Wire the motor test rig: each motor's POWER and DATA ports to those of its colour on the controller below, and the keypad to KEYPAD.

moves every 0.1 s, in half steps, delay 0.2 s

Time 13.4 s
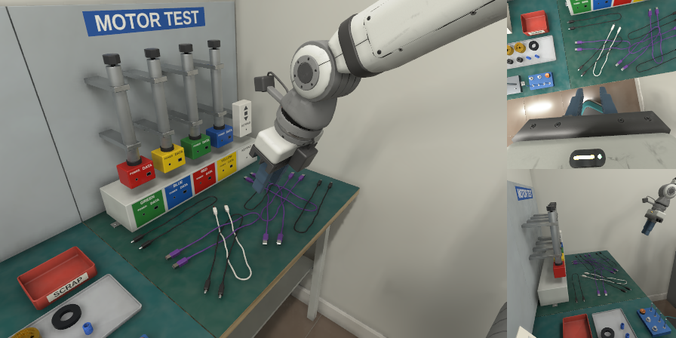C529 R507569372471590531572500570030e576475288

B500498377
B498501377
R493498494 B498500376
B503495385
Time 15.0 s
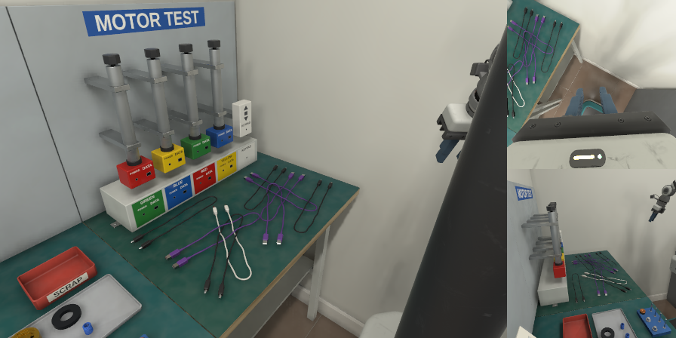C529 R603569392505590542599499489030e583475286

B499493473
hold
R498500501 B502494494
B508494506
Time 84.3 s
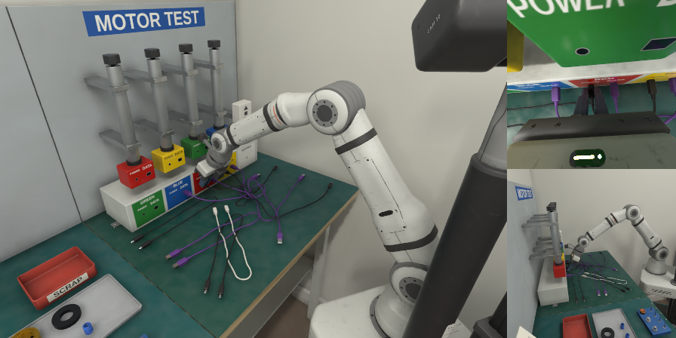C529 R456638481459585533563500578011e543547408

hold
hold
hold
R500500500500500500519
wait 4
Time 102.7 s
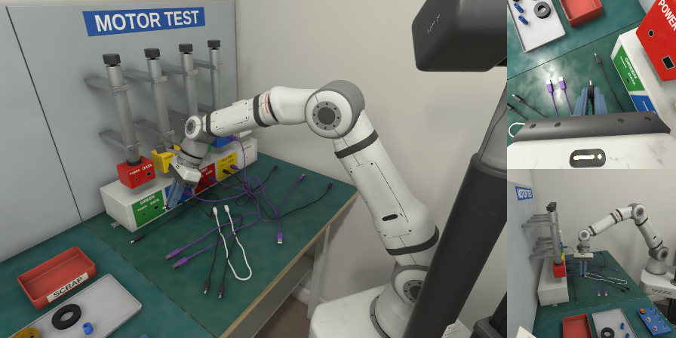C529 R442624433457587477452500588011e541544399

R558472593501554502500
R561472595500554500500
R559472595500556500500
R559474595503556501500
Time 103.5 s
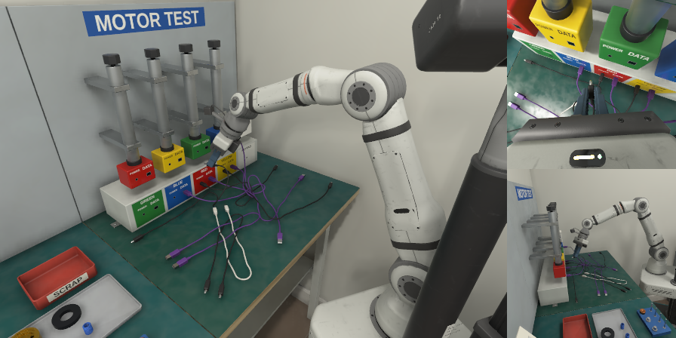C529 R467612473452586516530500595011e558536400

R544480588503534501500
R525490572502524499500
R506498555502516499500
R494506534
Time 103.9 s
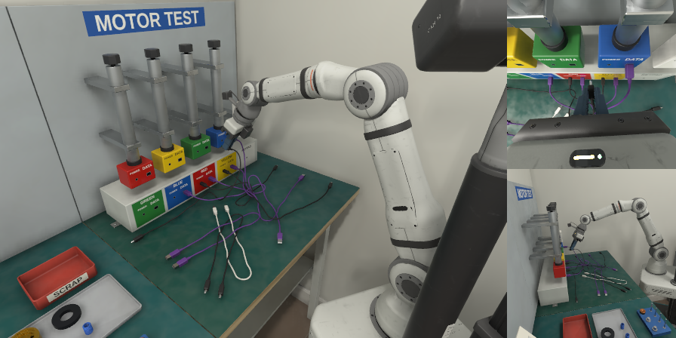C529 R478607493458586530558500582011e560538405

R489508517
R493504505
hold
hold
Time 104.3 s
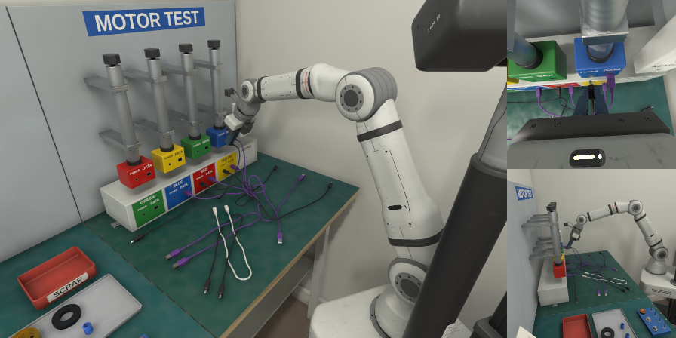C529 R478608501461586533563499577011e557541410

hold
R500500500
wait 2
R498500501
R495498504
R492498507
R490500508
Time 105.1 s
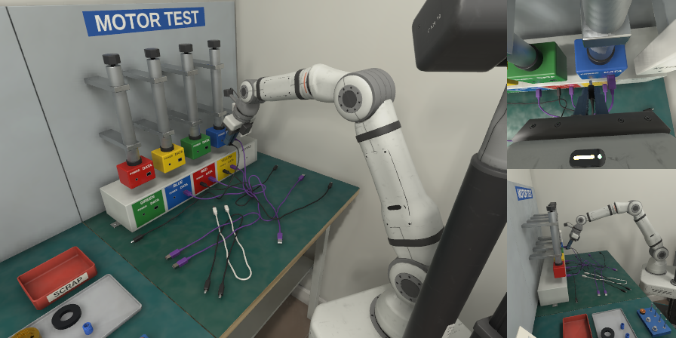C529 R478608501460586533563499578011e557541410

R490500508
R490500508
R488500509
R486500509501500502500
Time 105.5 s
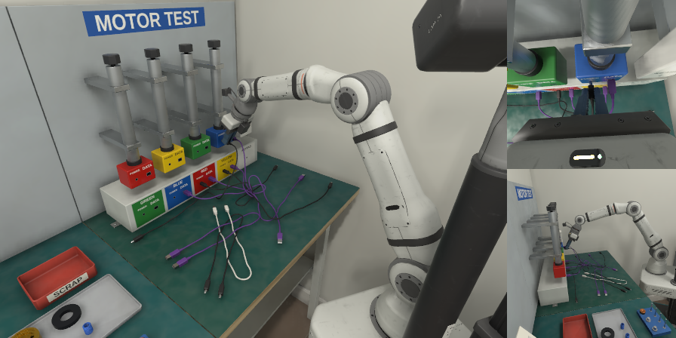C529 R476608503461586533563499577011e556542411

R485500512
R481500513
R480500516
hold
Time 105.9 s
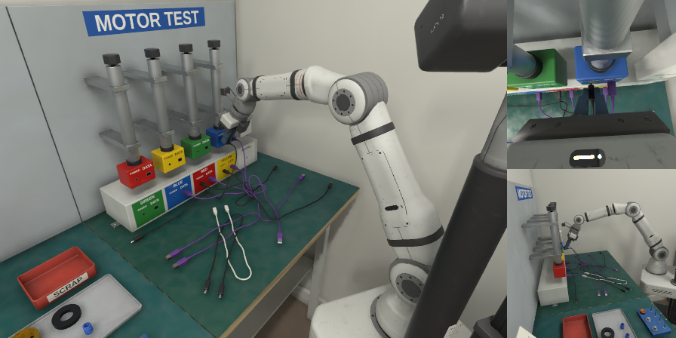C529 R475608503462587532563500577011e555544413

hold
R493500505
R500500500
R501500497
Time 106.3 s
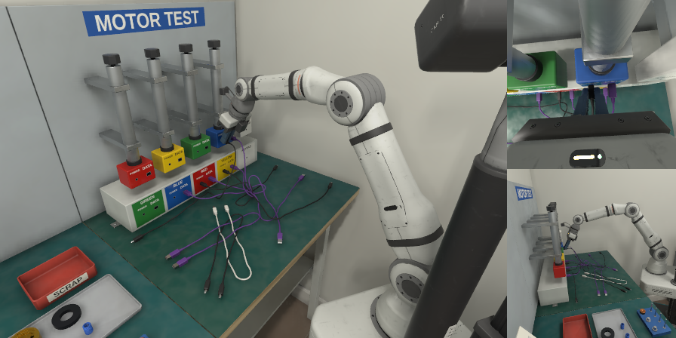C529 R474608504462587532563500577011e554545414

hold
hold
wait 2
R502500499500500500519
hold
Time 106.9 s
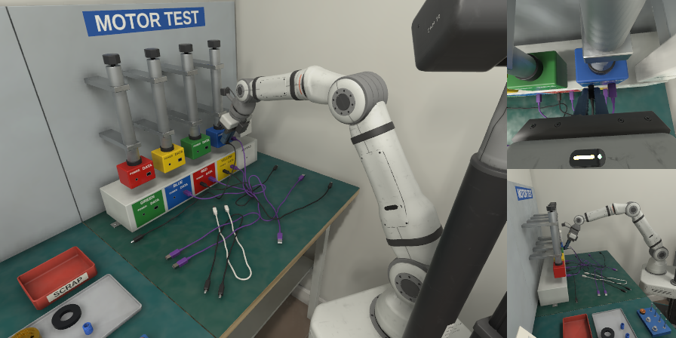C529 R474608504460586533563499577011e555543412

hold
hold
hold
hold
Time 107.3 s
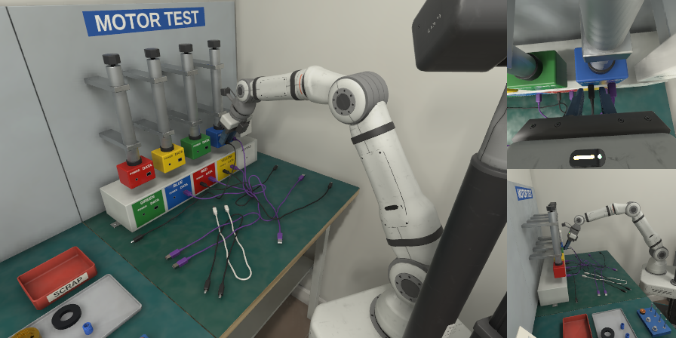C529 R475608504460586533563499577030e555543412

R503494497
R506486493
R514474480
R523466464
R526466439500498500500
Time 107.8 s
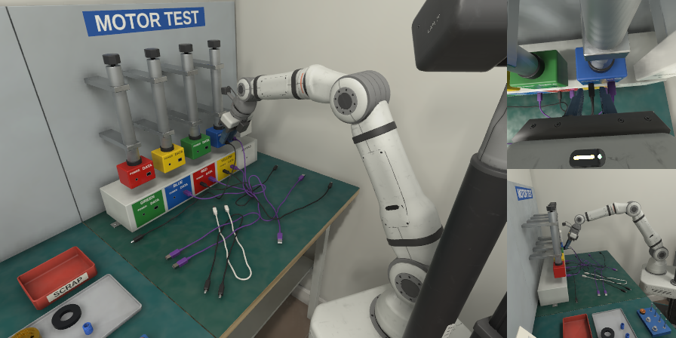C529 R476606503460586533563499577030e556543412

R526476416
R518488399500494500540
R506498395500490500540
R483512397497484499540
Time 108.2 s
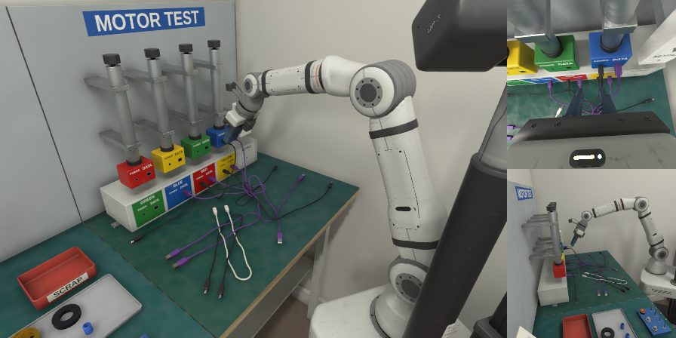C529 R481601489460585533563499578030e562535401

R460522404497476499540
R442530408499470498540
R433534412500466500540
R428536411498464501500
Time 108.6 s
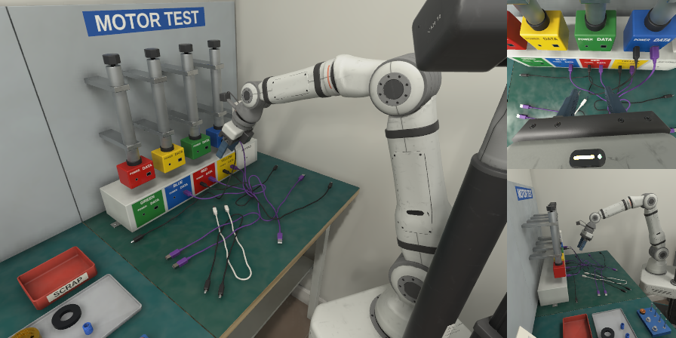C529 R477603470457586528553499585050e567531390

R428534411498466501500
R429534413500464500500
R426536417500460500500
R423540424497456499500
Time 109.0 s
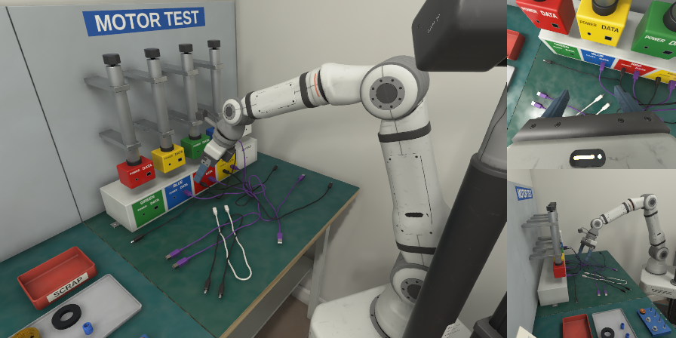C529 R463610451451586517531499595086e562532389

R416544431497452499500
R413546434500448500500
R412548437500446500500
R416546440500446500500
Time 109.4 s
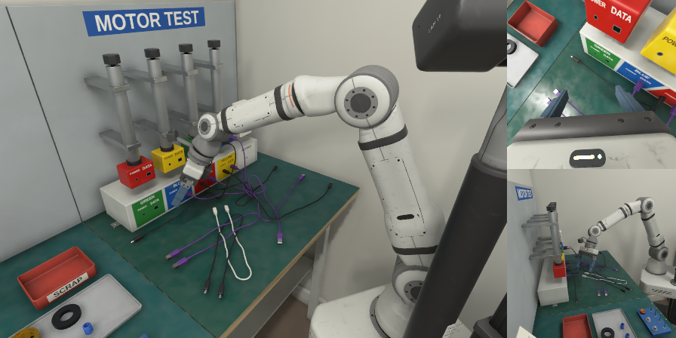C529 R446618435450586500500500600090e551536390

R416548442498446501500
R428548450498452501500
R445552461500464500500
R467546476501478502500
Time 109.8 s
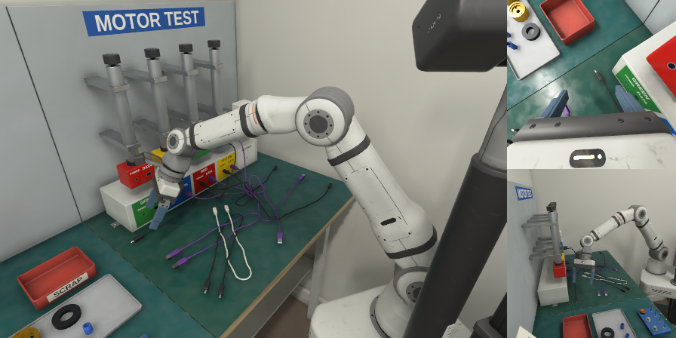C529 R426630420455587479457500590090e534547395

R485534489
R497518497
R500508500500500500500
hold
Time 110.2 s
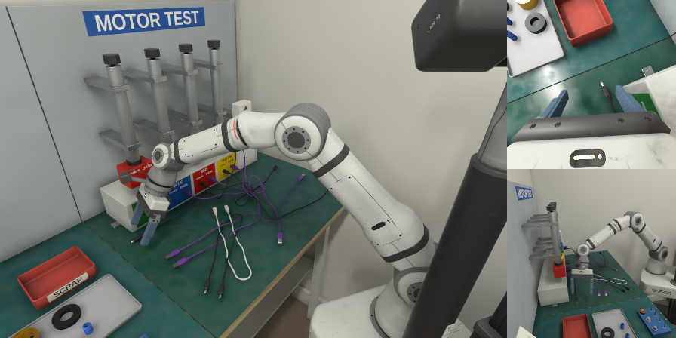C529 R420638416458587473445499584090e525555396

hold
hold
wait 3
R500506500
R500516500
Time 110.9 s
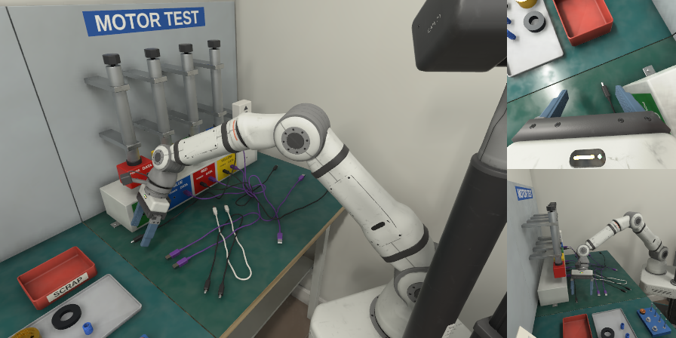C529 R420639416458587473445499584090e524556397

R502530499
R502536499
R501532502
R500522500
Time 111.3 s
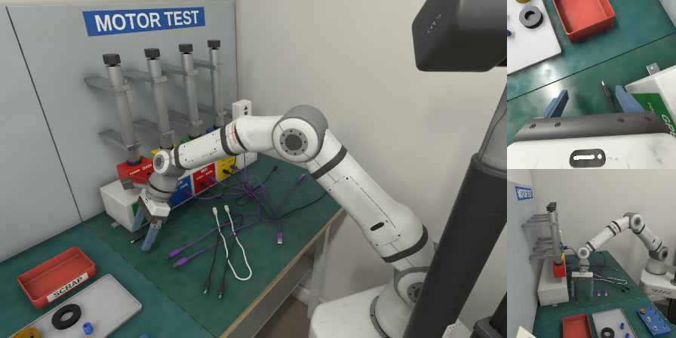C529 R420642416458587473445499584090e524557397

R502512499
hold
hold
R500498500500502500460
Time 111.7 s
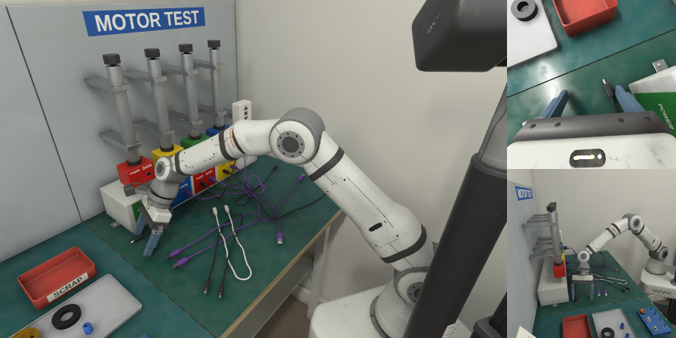C529 R420648416458587473445499584090e522558398

R500498500500502500460
R500500500500500500460
R500500500500500500460
R500500500500500500460
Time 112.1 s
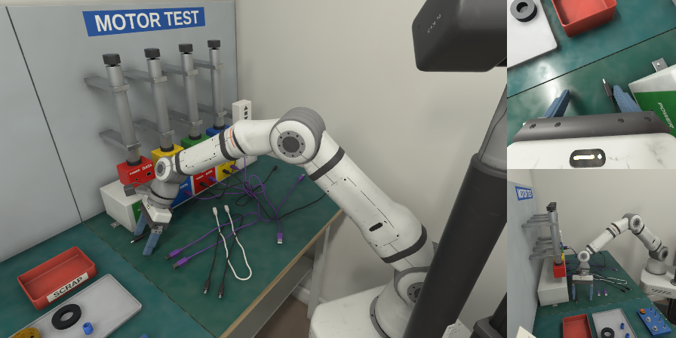C529 R420647416458587473446499584079e523558397

R500498500500500500460
R500500500500500500465
hold
hold
